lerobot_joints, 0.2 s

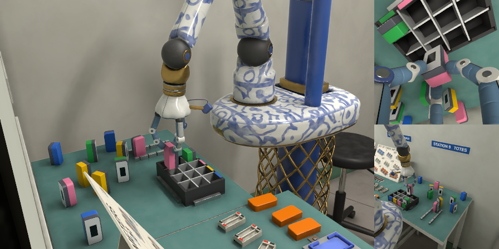R joints -32 23 -11 123 -2 31 -7, 434 128 126, 10 -6 -99, 87 50 5, 29, tips 0 -24 146, 19 11 145, -20 11 146. Torso joints 560. Base. Camera 791 946 553, -41 -83 -38, -89 46 -4
{"j1.pos": -32.1, "j2.pos": 22.6, "j3.pos": -11.5, "j4.pos": 122.6, "j5.pos": -1.7, "j6.pos": 31.4, "j7.pos": -6.7, "grip.pos": 21, "thumb_x.pos": 0.0, "thumb_y.pos": -23.6, "thumb_z.pos": 145.9, "index_x.pos": 19.2, "index_y.pos": 10.8, "index_z.pos": 145.4, "middle_x.pos": -19.7, "middle_y.pos": 10.9, "middle_z.pos": 145.7, "t1.pos": 560.3, "forward.pos": 0.0, "left.pos": 0.0, "turn_left.pos": 0.0}

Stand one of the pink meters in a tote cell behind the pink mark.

{"j1.pos": -32.3, "j2.pos": 22.9, "j3.pos": -11.3, "j4.pos": 122.7, "j5.pos": -1.4, "j6.pos": 31.3, "j7.pos": -6.3, "grip.pos": 10, "thumb_x.pos": 0.0, "thumb_y.pos": -12.1, "thumb_z.pos": 140.7, "index_x.pos": 7.3, "index_y.pos": 3.9, "index_z.pos": 140.0, "middle_x.pos": -6.4, "middle_y.pos": 1.4, "middle_z.pos": 138.8, "t1.pos": 560.4, "forward.pos": -0.1, "left.pos": 0.2, "turn_left.pos": 0.0}
